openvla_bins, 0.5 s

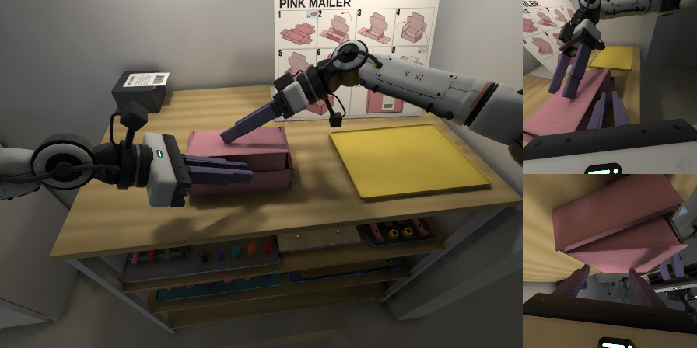R -57 -95 538, -84 40 36, -19 40 -89, 91. L -35 -2 461, 81 6 58, 43 62 -66, 13. Head -8 48. Camera 424, 0 -67 -74

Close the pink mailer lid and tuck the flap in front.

128 129 128 133 128 129 180 115 129 110 125 127 120 79 128 128
